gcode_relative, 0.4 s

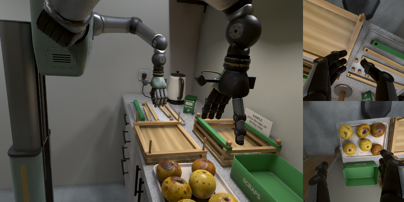R 505 -454 302, 0 0 -100, 0 100 0, 126, tips 0 -75 145, 23 74 147, 0 74 147, -23 74 147. L 472 165 149, 3 -7 -100, -35 94 -7, 34, tips 0 27 145, 23 -25 146, 0 -25 147, -23 -25 147. Base. Camera 198 -934 521, 21 93 -31, 98 -19 8

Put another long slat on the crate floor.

T2 G91 G1 X39.9 Y27.8 Z-1.2 A0.0 B0.2 C16.1 S34.2
